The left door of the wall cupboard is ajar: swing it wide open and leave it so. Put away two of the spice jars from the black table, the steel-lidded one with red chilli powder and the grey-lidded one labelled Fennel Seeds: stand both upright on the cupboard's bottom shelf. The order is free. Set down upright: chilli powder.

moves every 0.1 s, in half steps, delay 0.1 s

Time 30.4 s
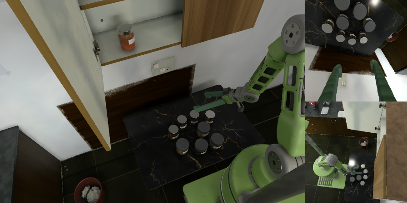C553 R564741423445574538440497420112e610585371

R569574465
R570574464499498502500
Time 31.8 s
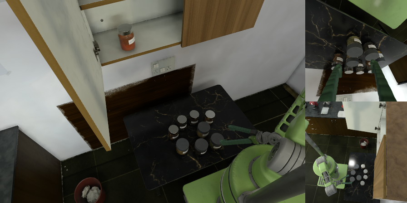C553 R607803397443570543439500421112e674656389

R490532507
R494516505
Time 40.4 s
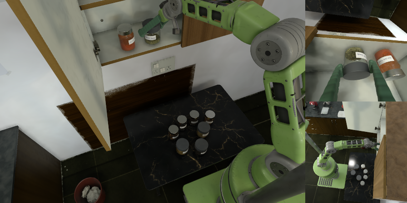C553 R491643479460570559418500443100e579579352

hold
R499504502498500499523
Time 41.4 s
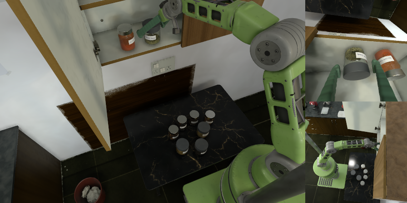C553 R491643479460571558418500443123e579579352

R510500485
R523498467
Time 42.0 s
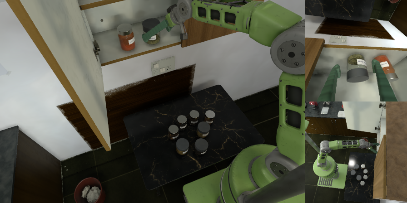C553 R499643467460570559418500443123e586572342

R551498425
R547498430
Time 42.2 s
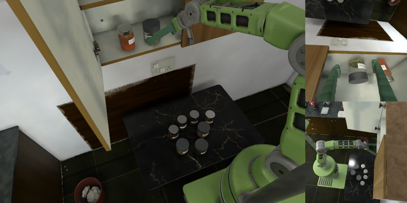C553 R505643458459570559418500443123e592568334

R539498445
R532500454
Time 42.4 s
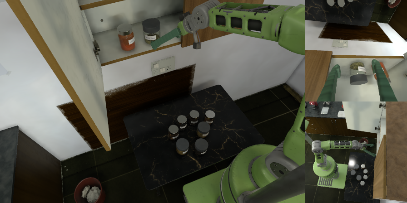C553 R511642450459570559418500443123e599565324

R524500466
R517500476
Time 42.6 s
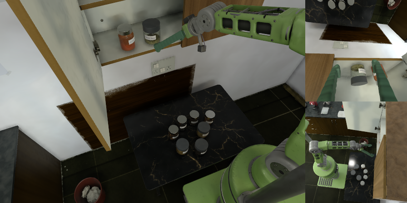C553 R513642446460570559418500443123e600564322

R508500489
hold
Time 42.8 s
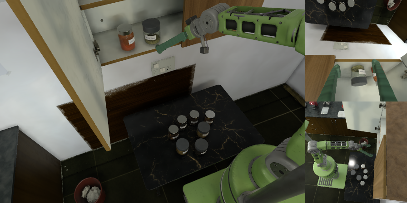C553 R515642444460571558418500443123e602563318

hold
hold
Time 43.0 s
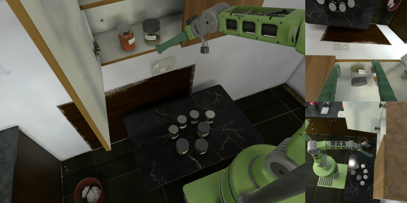C553 R515642444460571558418500443123e602563319

hold
hold
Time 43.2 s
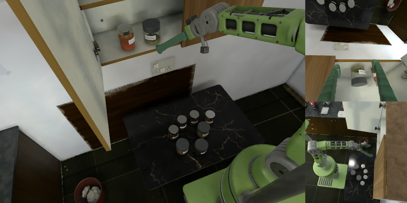C553 R515642444460571558418500443123e602563319

R500500500
hold
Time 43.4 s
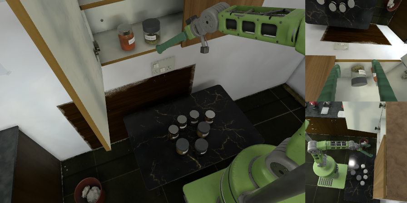C553 R515642444460571558418500443123e602563319

hold
hold
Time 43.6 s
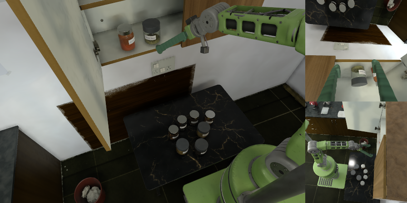C553 R515642444460571558418500443123e602563319

hold
hold
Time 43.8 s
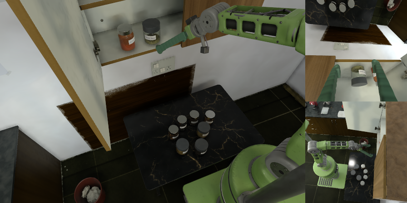C553 R515642444460571558418500443123e602563319

done
